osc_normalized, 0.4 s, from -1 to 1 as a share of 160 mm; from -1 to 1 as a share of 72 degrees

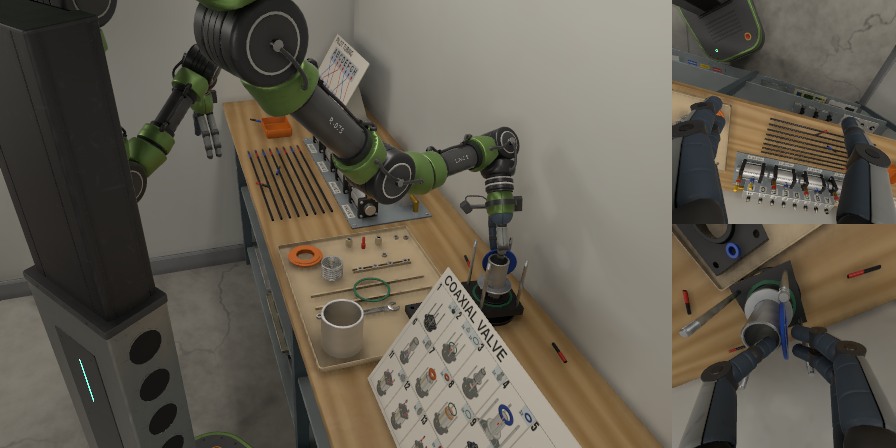R 602 -443 1021, 5 -14 -99, 86 52 -3, 17, tips 0 -18 145, 12 16 146, -12 16 146. L 414 320 1137, 0 0 -100, 42 91 0, 126, tips 0 75 145, 12 -74 147, -12 -74 147. Base. Camera -461 -785 1780, 66 51 -55, 61 -79 1

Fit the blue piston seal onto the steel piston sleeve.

[0.000, 0.000, 0.000, 0.000, 0.000, 0.000, 0.86, 0.000, 0.027, 0.000, 0.000, -0.027, -0.001, 0.000, -0.027, -0.001, 0.000, 0.000, 0.000, 0.000, 0.000, 0.000, -1.00, 0.000, 0.000, 0.000, 0.000, 0.000, 0.000, 0.000, 0.000, 0.000, 0.000, 0.000, 0.000]
